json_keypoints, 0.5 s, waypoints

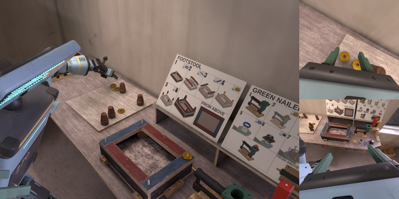R 293 -303 464, 59 59 -56, 80 -53 28, 110. L 235 916 100, 31 63 -71, 89 -45 -1, 59. Base. Camera 637 -640 923, -7 84 -54, 100 8 -1
{"right": {"points": [222.6, -373.6, 531.1, 240.8, -268.8, 445.6, 344.8, -337.6, 482.3]}, "left": {"points": [197.7, 840.7, 185.4, 270.5, 898.4, 99.7, 199.7, 934.1, 100.2]}, "base": [0.0, 0.0, 0.000]}

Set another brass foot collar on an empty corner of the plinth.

{"right": {"points": [222.5, -373.7, 531.3, 240.7, -268.9, 445.8, 344.8, -337.6, 482.5]}, "left": {"points": [191.0, 851.5, 162.4, 262.7, 911.1, 77.0, 191.2, 945.4, 77.8]}}
